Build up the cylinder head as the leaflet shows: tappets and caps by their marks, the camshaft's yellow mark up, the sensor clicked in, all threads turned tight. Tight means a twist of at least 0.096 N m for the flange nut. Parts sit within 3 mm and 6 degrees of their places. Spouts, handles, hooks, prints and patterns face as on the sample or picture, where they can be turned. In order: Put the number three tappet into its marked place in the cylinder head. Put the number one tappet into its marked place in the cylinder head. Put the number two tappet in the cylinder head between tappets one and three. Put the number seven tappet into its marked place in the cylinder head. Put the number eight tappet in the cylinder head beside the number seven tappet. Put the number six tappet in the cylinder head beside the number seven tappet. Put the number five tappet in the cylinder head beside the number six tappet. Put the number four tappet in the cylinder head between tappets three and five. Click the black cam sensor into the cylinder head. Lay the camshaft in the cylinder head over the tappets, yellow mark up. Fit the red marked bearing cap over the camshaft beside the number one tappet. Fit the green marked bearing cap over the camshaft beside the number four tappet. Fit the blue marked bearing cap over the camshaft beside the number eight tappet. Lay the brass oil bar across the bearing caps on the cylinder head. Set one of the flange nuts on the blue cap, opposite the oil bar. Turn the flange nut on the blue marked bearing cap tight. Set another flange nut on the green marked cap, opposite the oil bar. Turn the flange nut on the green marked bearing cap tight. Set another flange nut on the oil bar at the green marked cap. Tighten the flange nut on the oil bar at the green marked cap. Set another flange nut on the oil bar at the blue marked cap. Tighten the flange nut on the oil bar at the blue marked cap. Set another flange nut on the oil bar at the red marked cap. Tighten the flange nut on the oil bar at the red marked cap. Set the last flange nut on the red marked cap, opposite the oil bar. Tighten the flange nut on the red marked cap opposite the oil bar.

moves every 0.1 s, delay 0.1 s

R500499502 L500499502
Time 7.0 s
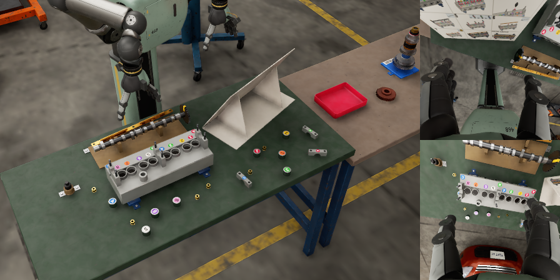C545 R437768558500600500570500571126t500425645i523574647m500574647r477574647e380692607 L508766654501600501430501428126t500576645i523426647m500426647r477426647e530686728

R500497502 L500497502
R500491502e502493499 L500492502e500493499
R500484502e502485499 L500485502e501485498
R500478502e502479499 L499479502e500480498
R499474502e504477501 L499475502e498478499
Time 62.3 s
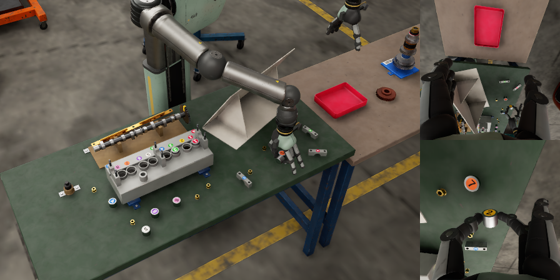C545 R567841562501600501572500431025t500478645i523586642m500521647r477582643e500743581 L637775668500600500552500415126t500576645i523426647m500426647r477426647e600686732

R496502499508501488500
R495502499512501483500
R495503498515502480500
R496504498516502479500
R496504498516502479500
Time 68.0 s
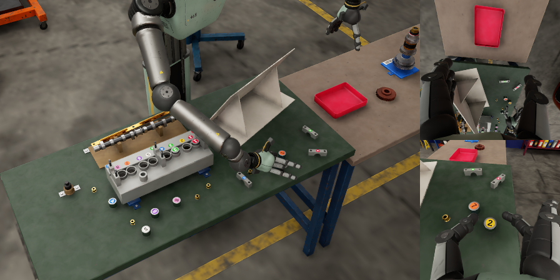C545 R566841561569553550563491423044t500469645i523595635m500530647r477600631e460766567 L637775668500600500552500415126t500576645i523426647m500426647r477426647e600686732

R501497504482498523500
R502497504480498524500
R503497504480497525500
R502498504481497525500
R502499504481498524500
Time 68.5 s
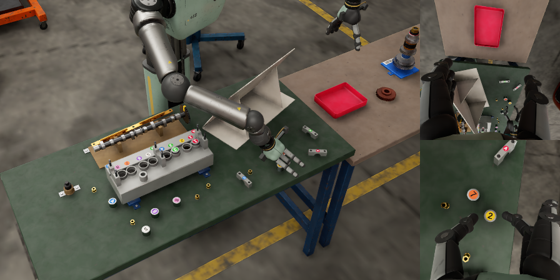C545 R566841562537589527569493428044t500469645i523595635m500530647r477600631e472752566 L637775668500600500552500415126t500576645i523426647m500426647r477426647e600686732

R501500503482498523500
R500499503486499518500
R499498503491499512500
R498499502496500506500
hold
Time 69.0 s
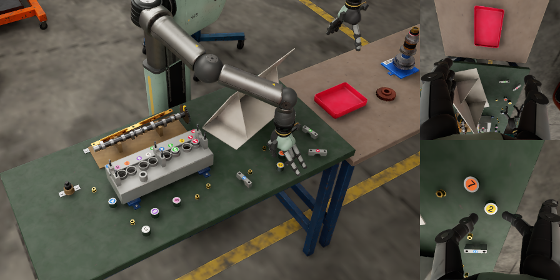C545 R567841562502600501573500431044t500469645i523595635m500530647r477600631e498745580 L638776669500600500552500415126t500576645i523426647m500426647r477426647e600686732

R497500500500500500500
hold
R498498501t500499500m500501500
R498490502t500497500m500502500
R498483501500499500500e501488498
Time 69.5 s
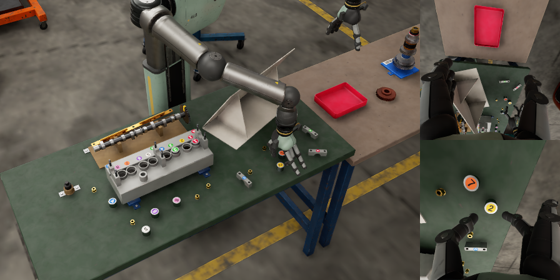C545 R566841562500600500572500431044t500468645i523595635m500530647r477600631e500744582 L637775668500600500552500415126t500576645i523426647m500426647r477426647e600686732

R498485500500495500500e503486500
R498491501500489500500e504489502
R498496501500477500500e504495504
R498498500500466500500e505497505
R498502500500457500500
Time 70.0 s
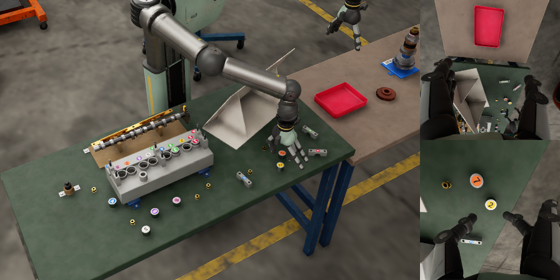C545 R567835562500600500584500446048t500466645i523595635m500532647r477600631e499738580 L637775668500600500552500415126t500576645i523426647m500426647r477426647e600686732

R498504500500453499500
R498505500500452499500
R498505500499455500500
R498504501499463500500
R498504501500473499500
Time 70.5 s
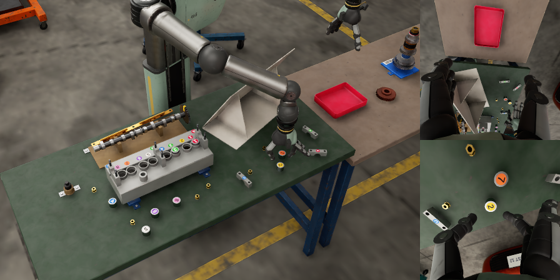C545 R567838561500600500596500528048t500466645i523595635m500532647r477600631e501736581 L637775668500600500552500415126t500576645i523426647m500426647r477426647e600686732

R498506500500485499500
R497507500
R498505501
R498502501500500500500
hold
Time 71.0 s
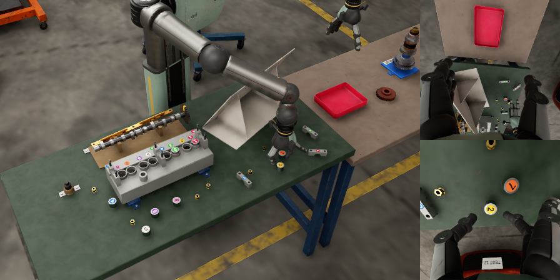C545 R567841561500600500586500552048t500466645i523595635m500532647r477600631e501737582 L637775668500600500552500415126t500576645i523426647m500426647r477426647e600686732

hold
hold
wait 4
R497499499
hold
hold
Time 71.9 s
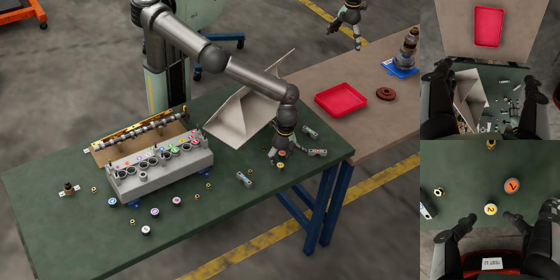C545 R567841561500600500586500552048t500466645i523595635m500532647r477600631e502737582 L637775668500600500552500415126t500576645i523426647m500426647r477426647e600686732

hold
R499505501t500504500i500507494m500496500r500502498
R499511501t500505500m500494500
R498516501t500505500
R498518500t500505500m500494500r500503497
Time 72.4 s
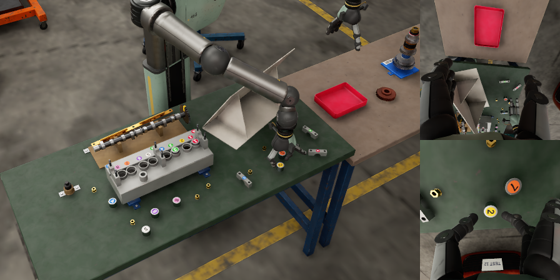C545 R567845561500600500586500552042t500469645i523599632m500528647r477599632e503739583 L637775668500600500552500415126t500576645i523426647m500426647r477426647e600686732

R498513500t500505500m500494500
R498505500t500505500m500494500
Rt500505500m500494500
Rt500505500m500494500
Rt500505500m500494500
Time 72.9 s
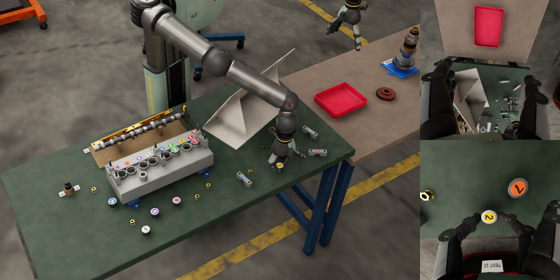C545 R567849561500600500586500552028t500475645i523600631m500521647r477599632e504744586 L637775668500600500552500415126t500576645i523426647m500426647r477426647e600685732

Rt500503499m500495498r500503497
R497498501t500508497i500499500m500487495r500501499
R494490500t500512495i500496503m500481491r500498502
R488480498500501500500t500513495i500494505m500480491r500495504
R474475495500505500500t500514496i500495504m500480492r500494504e475478469
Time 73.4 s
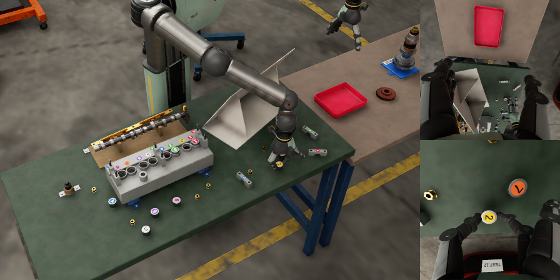C545 R566847561500600500586500552024t500477645i523595635m500518646r477597634e503742584 L637776668500600500552500415126t500576645i523426647m500426647r477426647e600686732

R460474492500511500500i500496503r500494504e460475462
R446477488501518500500r500494504
R438480486501524500500i500497502r500493504
R435483486501529500500
R435483488501533500500r500495503
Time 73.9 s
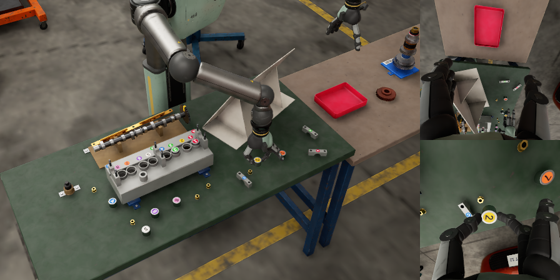C545 R540835555500600500597500523024t500477645i523590640m500518646r477587641e477731564 L637775668500600500552500415126t500576645i523426647m500426647r477426647e600685732

R433483492501536500500i500499501r500494503e434494482
R434483496501536500500e437493488
R434482503501536501500e438495494
R436482511501535501500r500497501e439497500
R438483521501533501500e439496506
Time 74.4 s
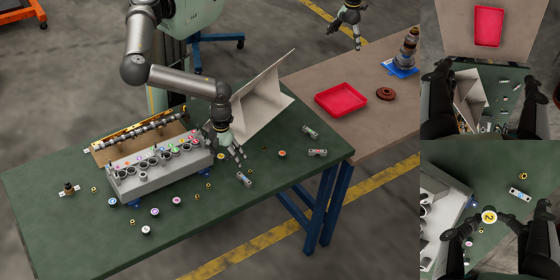C545 R504826554500600500590500457024t500477645i523588641m500518646r477580644e439728555 L637775668500600500552500415126t500576645i523426647m500426647r477426647e599686732

R443485530501530500500e445497509
R448490534500525501500e453500511
R457496532501518501500e465502510
R472504522501510501500
R487510511500504500500
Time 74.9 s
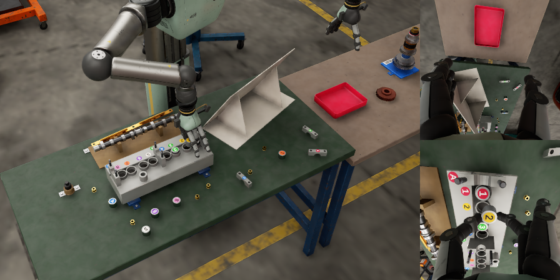C545 R477821569500600500562500421024t500477645i523587641m500518646r477578645e409727561 L637775668500600500552500415126t500576645i523426647m500426647r477426647e600686731

R495509505
R498504503
R499501502501500500500
hold
hold
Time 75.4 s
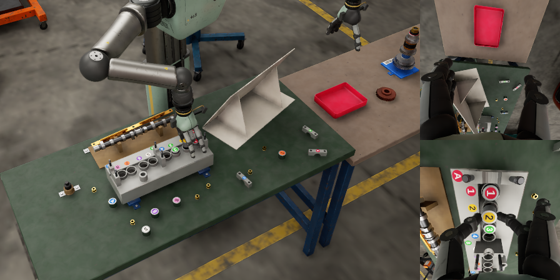C545 R475825571500600500560500420024t500477645i523587641m500518646r477578645e407729562 L637775668500600500552500415126t500576645i523426647m500426647r477426647e600686731

hold
hold
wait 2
R500499501
R501499501
hold
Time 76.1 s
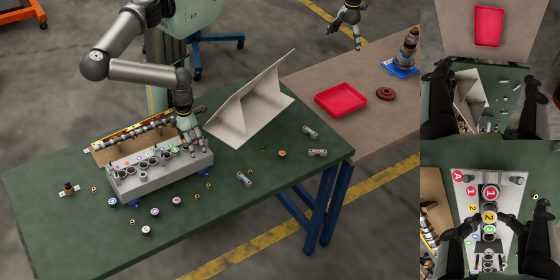C545 R475825571500600500560500420024t500477645i523587641m500518646r477578645e407729562 L637775668500600500552500415126t500576645i523426647m500426647r477426647e600686731

hold
hold
R500502500499498501500e508496497
R500504499499497502500
R500504500499497502500
R499504501
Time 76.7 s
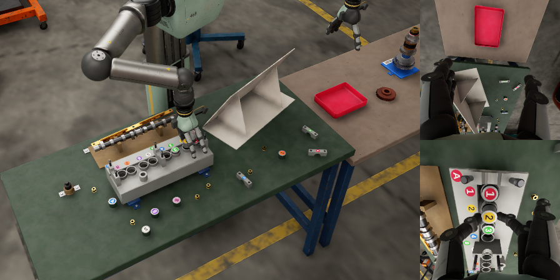C545 R476825570499600500562500421024t500477645i523587641m500519646r477578645e409728561 L637775668500600500552500415126t500576645i523426647m500426647r477426647e600685731

R499503501
R499505501
R499506501
R499505501
R500502501
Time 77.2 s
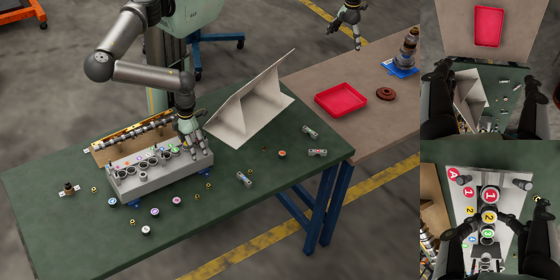C545 R475829571498600499563501422024t500477645i523587641m500519646r477578645e410729561 L637775668500600500552500415126t500576645i523426647m500426647r477426647e600685731

hold
hold
R499500500
hold
Rt500510497m500485495r500499500
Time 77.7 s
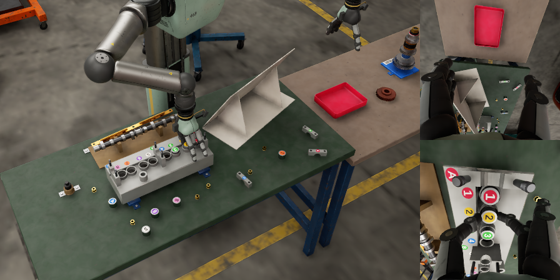C545 R475830570498600499563501422024t500477645i523587641m500518646r477578645e411729561 L637775668500600500552500415126t500576645i523426647m500426647r477426647e600685731

Rt500504499m500495499r500499500
R500500501t500499500i500501500m500501500r500501500
Rr500501500
Rt500499500
Rt500499500m500500499
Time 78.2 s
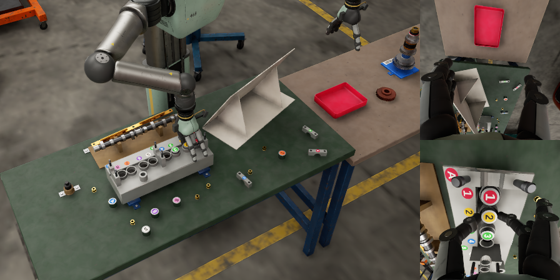C545 R476830570498600499563501422027t500475645i523587641m500521647r477579645e411729561 L637775668500600500552500415126t500576645i523426647m500426647r477426647e600685731

Rt500497500i500499501m500502500
R499499501t500493500i500505497m500508500r500508496
Rt500489500i500510493m500511500r500514492
Ri500511492m500510500r500514492
Rt500495500i500508493r500513491
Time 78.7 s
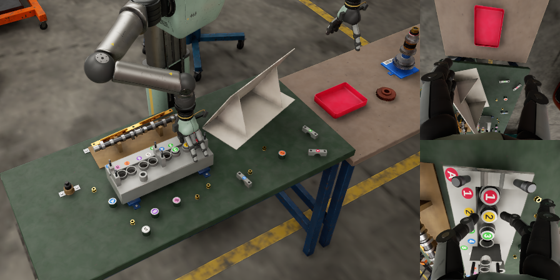C545 R476830571498600499563501422043t500468645i523593637m500528647r477588640e411729561 L637775668500600500552500415126t500576645i523426647m500426647r477426647e600685731

Ri500507494r500511492
R501495500t500501500i500504497r500509493
R504487498i500506494
R511484495500498500500i500504497
R519488490500492500500
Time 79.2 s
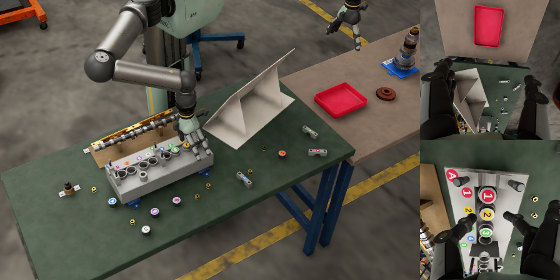C545 R477826570498600499563501423049t500466645i523601631m500532647r477601630e411729560 L637775668500600500552500415126t500576645i523426647m500426647r477426647e600685731

R527494485500482500500r500501499
R534498481499471500500
R538502481499461500500
R539504485499455500500e540497494
R539504491499453500500e542495496
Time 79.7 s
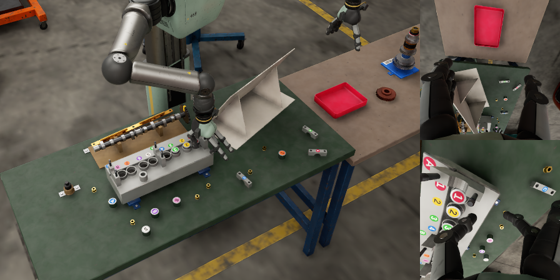C545 R494825560498600498593501464049t500466645i523603629m500532647r477602629e425728557 L637775668500600500552500415126t500576645i523426647m500426647r477426647e600685731

R537504496499453500500e540498498
R535505501499452500500e537499500 Le501503497
R534504504499451500500e536498501 Le501502498
R534503505499451499500e536497502
R531505507499452500500e534498504 Le501501495
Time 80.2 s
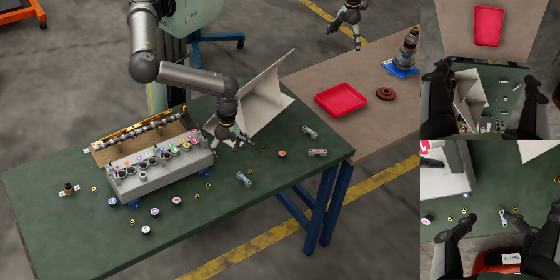C545 R515828559500600497586502551049t500466645i523603629m500533647r477603629e446726556 L637775668500600500552500415126t500576645i523426647m500426647r477426647e600685732

R530504508499452500500e534498505
R530504509499451500500e534497507
R530504511500452500500e535496509
R530503512500452500500e535495510
R531504512499452500500e536496512
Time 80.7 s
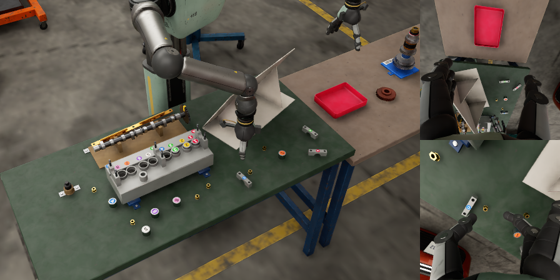C545 R532830563501600498512502599049t500466645i523603629m500533647r477603629e465724559 L637775668500600500552500415126t500576645i523426647m500426647r477426647e600685732

R531505513499452500500e537497515
R531504514500452500500e537498518
R533504515500452500500e539497521
R535505515499453500500e541499525
R539505516499453500500e543504530
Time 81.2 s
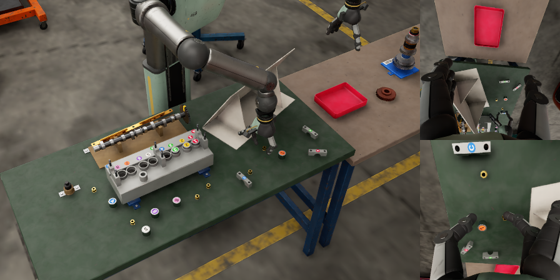C545 R551833570501600500429501570049t500466645i523603629m500533647r477603629e484721568 L637775668500600500552500415126t500576645i523426647m500426647r477426647e600685732

R538508516500456500500e541512530
R535511515500464500500e535519532
R526512511500475500500e526523527
R514512507500487499500e517519517
R505509503500494499500
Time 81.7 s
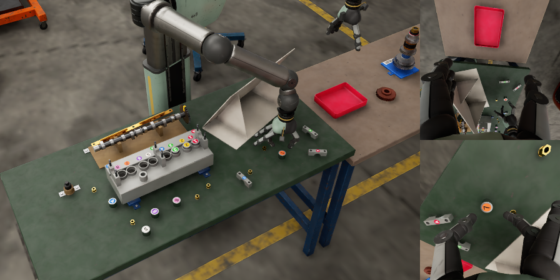C545 R570839577499600500401499512049t500466645i523603629m500533647r477603629e504728583 L638776669500600500552500415126t500576645i523426647m500426647r477426647e600686732

R500505501
R499502501
hold
hold
hold
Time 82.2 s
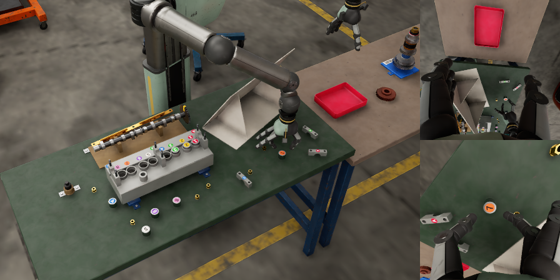C545 R571841578500600500400500509049t500466645i523603629m500533647r477603629e506730586 L637775668500600500552500415126t500576645i523426647m500426647r477426647e600685732

hold
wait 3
R497499500
hold
hold
hold
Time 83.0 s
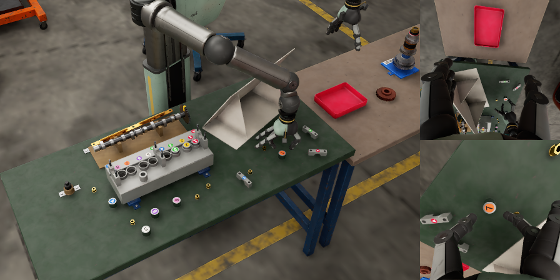C545 R571841578500600500400500509049t500466645i523603629m500533647r477603629e506730585 L637775668500600500552500415126t500576645i523426647m500426647r477426647e600685732

R498504498t500504500m500496500
R497510497499499500500t500506500m500495500
R497517498m500495500e503521507
R498519500t500506500m500495500
R498514500t500506500m500495500
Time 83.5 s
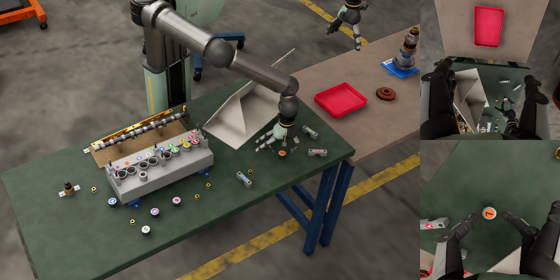C545 R570847577500600500400500508040t500471645i523603629m500528647r477603629e506734586 L637775668500600500552500415126t500576645i523426647m500426647r477426647e600685732

R498505500t500506500m500495500
Rt500506500m500495500
Rt500506500m500495500
Rt500506500m500495500
Rt500503499m500496499
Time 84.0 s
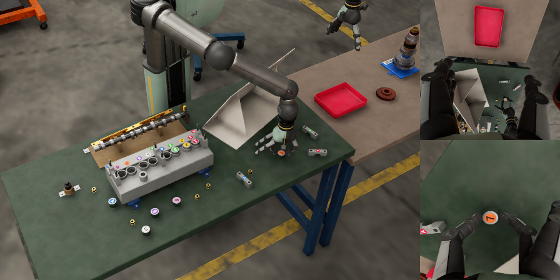C545 R570849577500600500400500508027t500478646i523603629m500522647r477603629e506738587 L637775668500600500552500415126t500576645i523426647m500426647r477426647e600685732

R499497500t500507497i500496503m500488496r500496503
R498489500t500512495i500494505m500481492r500494505
R498479501t500513495i500494505m500479492r500494505
R498468500500503500500t500513495i500494505r500494505
R498459500500506500500i500494505r500494505
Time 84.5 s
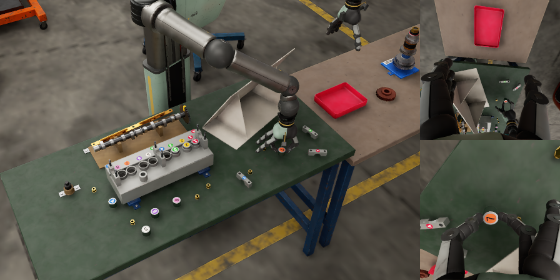C545 R570843577500600499400500509024t500479645i523597634m500521646r477597634e506735586 L637775668500600500552500415126t500576645i523426647m500426647r477426647e600685732

R498449500500512500500i500493505r500493505
R498441500501518500500i500493504r500493504
R498440500501519500500i500493504r500493504
R498445500501516500500i500493504r500493504
R498458501500510501500i500493504r500493504
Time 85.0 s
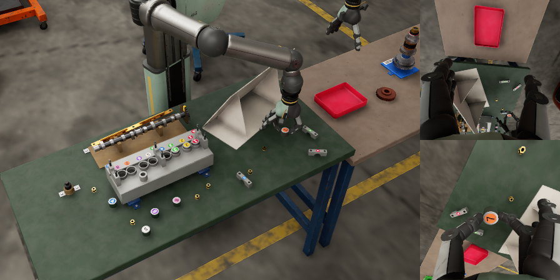C545 R570815577501600500407501536024t500479645i523587640m500521646r477587640e500718580 L637775668500600500552500415126t500576645i523426647m500426647r477426647e600685732

R498472501500504501500i500493504r500493504e502483505
R498487501e503490505
R499495500
hold
hold
